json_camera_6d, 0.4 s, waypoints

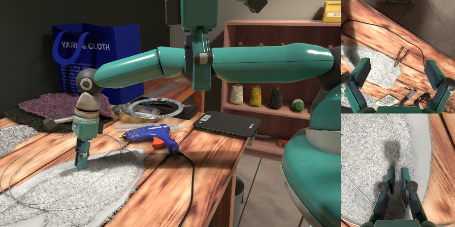R -255 138 803, -19 95 26, -55 -32 77, 12. L 42 -54 468, 2 93 37, 6 37 -93, 96. Camera 446, -2 -93 -37
{"right": {"position": [-0.255, 0.138, 0.803], "rotation": [-0.816, -0.004, -0.578, -0.546, -0.323, 0.773], "gripper": 0.012}, "left": {"position": [0.042, -0.054, 0.468], "rotation": [0.998, -0.045, 0.048, 0.062, 0.370, -0.927], "gripper": 0.096}}

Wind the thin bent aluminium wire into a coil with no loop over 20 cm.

{"right": {"position": [-0.255, 0.142, 0.805], "rotation": [-0.816, -0.007, -0.578, -0.545, -0.327, 0.772], "gripper": 0.006}, "left": {"position": [0.041, -0.054, 0.469], "rotation": [0.998, -0.045, 0.048, 0.062, 0.370, -0.927], "gripper": 0.096}}
